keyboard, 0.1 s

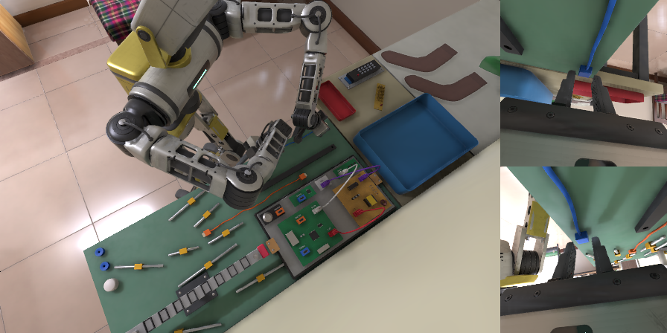R -3 823 315, -58 73 -35, 51 0 -86, 27. L 320 823 510, 58 73 35, -51 0 86, 27. Base. Camera 1631, 3 93 36, 100 -3 0

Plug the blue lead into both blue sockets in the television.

R> f4 L> f3
